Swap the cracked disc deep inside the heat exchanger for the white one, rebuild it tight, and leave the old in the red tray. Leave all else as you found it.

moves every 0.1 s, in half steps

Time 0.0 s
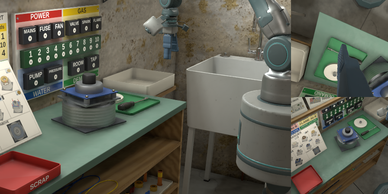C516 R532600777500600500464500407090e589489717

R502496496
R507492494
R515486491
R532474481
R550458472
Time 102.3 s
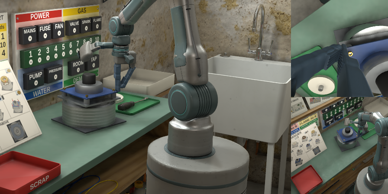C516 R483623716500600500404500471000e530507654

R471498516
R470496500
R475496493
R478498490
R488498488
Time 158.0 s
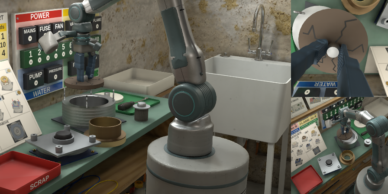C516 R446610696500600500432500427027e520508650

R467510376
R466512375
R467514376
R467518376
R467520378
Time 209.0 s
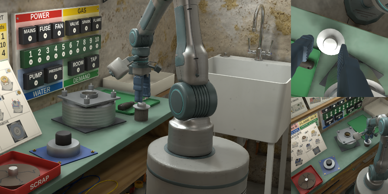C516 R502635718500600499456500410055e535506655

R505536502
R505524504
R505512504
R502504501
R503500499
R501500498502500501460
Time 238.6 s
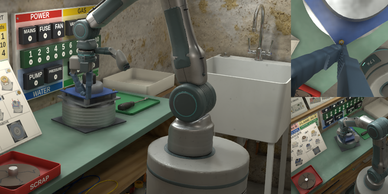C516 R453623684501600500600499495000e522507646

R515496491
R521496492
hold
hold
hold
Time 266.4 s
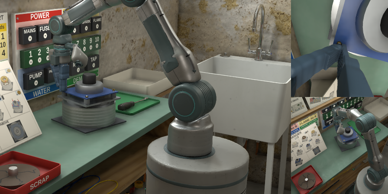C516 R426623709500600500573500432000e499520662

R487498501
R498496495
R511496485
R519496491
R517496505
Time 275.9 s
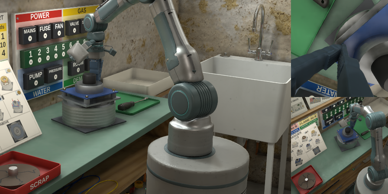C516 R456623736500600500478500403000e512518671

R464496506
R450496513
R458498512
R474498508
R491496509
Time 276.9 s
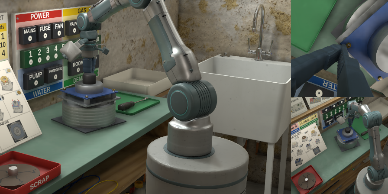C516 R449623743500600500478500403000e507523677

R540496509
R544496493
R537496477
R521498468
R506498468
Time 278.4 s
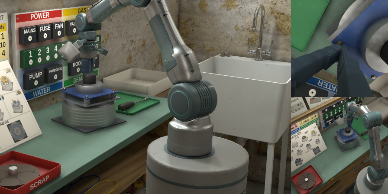C516 R447623738500600500478500403000e507521674

R498498514
R504498519
R512498523
R520496524
R527498523
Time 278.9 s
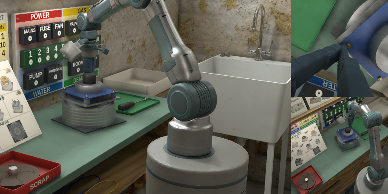C516 R449623743500600500477500403000e507523677

R539496511
R544498493
R537496477
R521498468
R506496468
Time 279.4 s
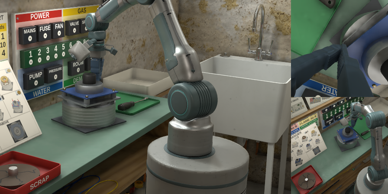C516 R457623740500600500478500403000e512519674

R500498471
R496498474
R490496478
R488496488
R482496496
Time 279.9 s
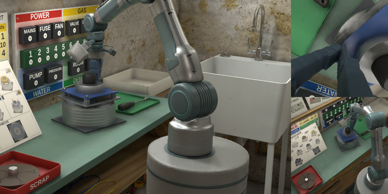C516 R456623736500600500478500403000e512518671

R464498506
R451498511
R458498510
R474496508
R491496511
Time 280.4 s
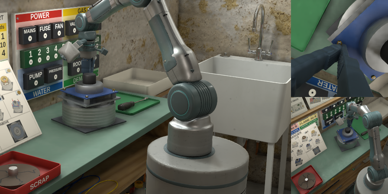C516 R447623738500600500478500403000e507521674

R499498513
R497498501
R494498484
R503496479
R515496485
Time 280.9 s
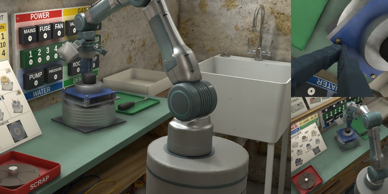C516 R446623737500600500478500403000e507521674

R518498499
R508498508
R496498509
R492498508
R495496511
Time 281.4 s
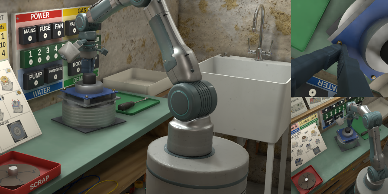C516 R447623738500600500477500403000e507521674

R499496513
R496498500
R493498486
R491496481
hold
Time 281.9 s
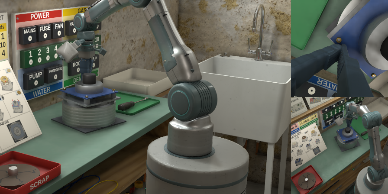C516 R446623737500600500478500403000e507522674

R500498496
hold
hold
R513498495
R522498494
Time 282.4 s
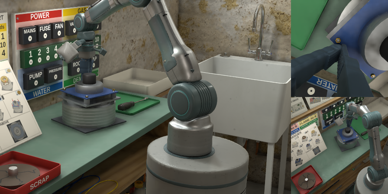C516 R446623737500600500478500403000e507521674

R522496501
R510496507
R497498507
R490498507
R492498512
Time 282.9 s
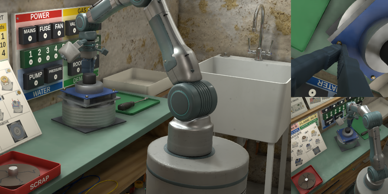C516 R447623738500600500477500403000e507521674

R497498512
R496496500
R493496486
R502496481
R517498486
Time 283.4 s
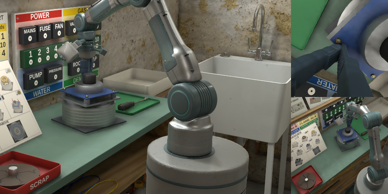C516 R447623737500600500478500403000e507521674

R518498499
R509498509
R496498509
R493496506
R493496510
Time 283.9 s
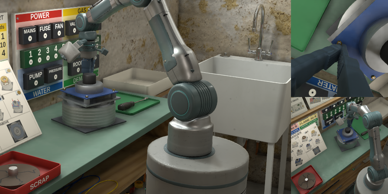C516 R447623738500600500477500403000e507521674

R497498512
R496498500
R495498487
R503496479
R515496487
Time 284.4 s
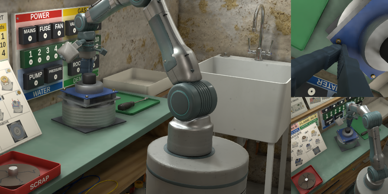C516 R447623737500600500478500403000e507521674

R518496499
R509498509
R497498507
R490498507
R493498510
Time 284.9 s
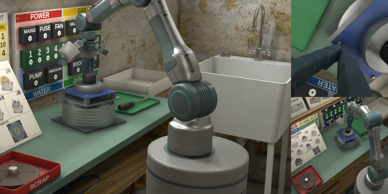C516 R447623738500600500477500403000e507521674

R497498512
R496498500
R496496485
R503496479
R515496487
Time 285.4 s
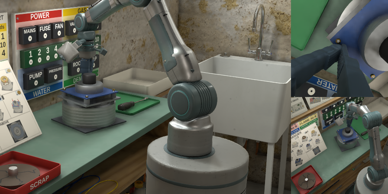C516 R447623737500600500478500403000e507521674

R518498499
R509498509
R497498507
R490498507
R493498510
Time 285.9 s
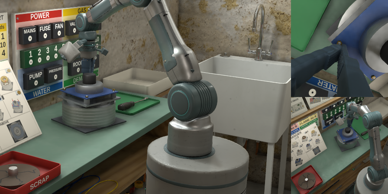C516 R447623738500600500477500403000e507521674

R499498513
R496496500
R494496484
R503496479
R517498486
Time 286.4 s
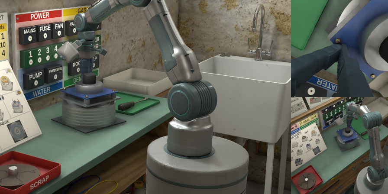C516 R447623737500600500478500403000e507521674

R518498499
R508496508
R496498509
R492498508
R495498511
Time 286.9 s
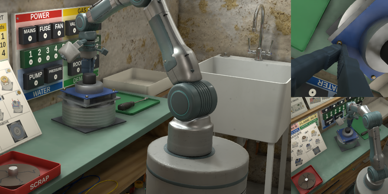C516 R447623738500600500477500403000e507521674

R499498513
R496498500
R493496486
R503496479
R517498486
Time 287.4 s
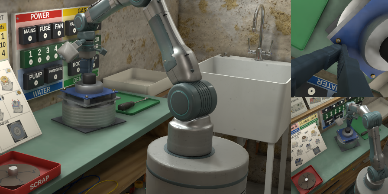C516 R447623737500600500478500403000e507521674

R518498499
R509498509
R496498509
R493498506
R493496510
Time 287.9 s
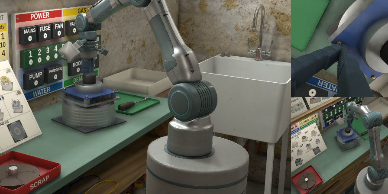C516 R447623738500600500477500403000e507521674

R497496512
R495496502
R492498492
R502498486
R516496488
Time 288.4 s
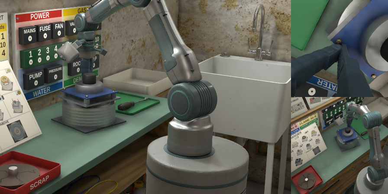C516 R447623737500600500478500403000e507521674

R517496497
R508496506
R497498507
R492498508
R495498511
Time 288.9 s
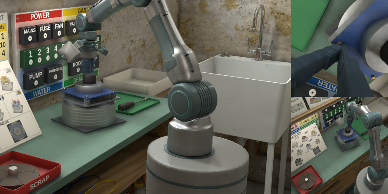C516 R447623738500600499477499403000e507521674

R497498512
R495498502
R491496491
R501496487
R516496488
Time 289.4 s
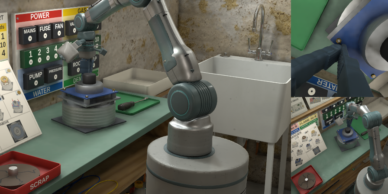C516 R447623737500600500477500403000e507521674

R519498497
R508496506
R497498507
R492498508
R493496510
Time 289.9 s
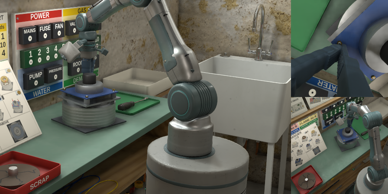C516 R447623738500600499477499403000e507521674

R497496512
R495496502
R491498491
R490498487
hold
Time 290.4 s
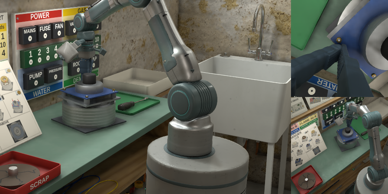C516 R446623737500600500477500403000e507522674

hold
hold
R504496502500530500500
R507496505500558500500
R508498508500574500500
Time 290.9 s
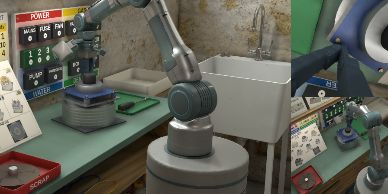C516 R446623738500600500454500411000e507522674

R508498506500570500500
R511498500500546500500
R512496497
R513496499
R508498506
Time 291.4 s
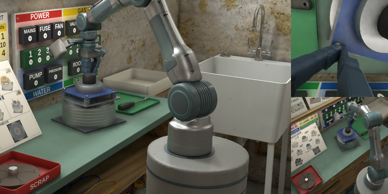C516 R448623739500600500432500427000e508521674

R502498510
R498498510
R501498512
R506496511
R497496503
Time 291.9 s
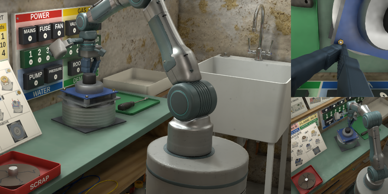C516 R447623741500600499432499427000e507522676

R491498491
R497498483
R509498480
R516496489
R513496501
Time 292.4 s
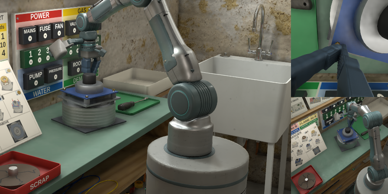C516 R448623738500600500432500427000e508521674

R502498510
R497498512
R501498513
R505496513
R497496501
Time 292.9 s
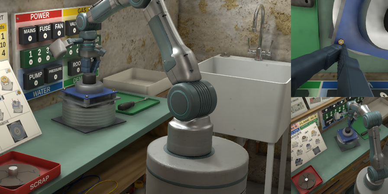C516 R447623741500600499432500427000e507522676

R488498492
R485498489
R492498492
hold
hold
R501488498
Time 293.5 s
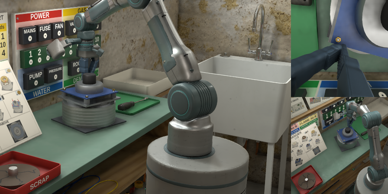C516 R446623740500600500432500427000e506523676

R503478497
R519476491502506501500
R540484483502512501500
R564490469500520500500
R578494458500526500500
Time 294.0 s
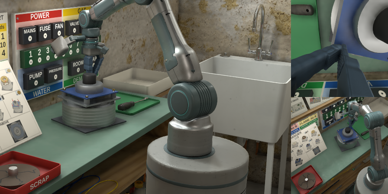C516 R453620737500600500427500432000e511518672

R583496447500528500500
R581498440500528500500
R570498441498526499500
R557500446498522499500
R538500460500514500500
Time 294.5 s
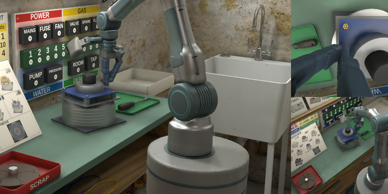C516 R471620724500600500413500451000e524510660

R524500471500508500500
R511498485
R505498493499502497500
hold
hold
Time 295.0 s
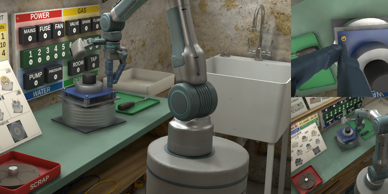C516 R474620720500600500411500455000e526508657

R502508495
R505518493
R507516490
R508504492
R512498497
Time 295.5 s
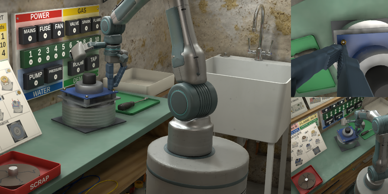C516 R475623719501600500411500454000e526508657

R521498503
R530498500
R536498494
R535498476500500500500
R528498462
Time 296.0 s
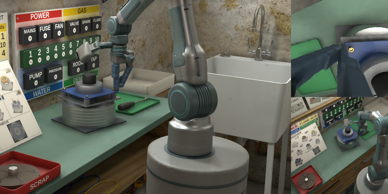C516 R481623718500600500411500455000e530507655

R508496458
R490496463
R481498474
R481498483
R479498488
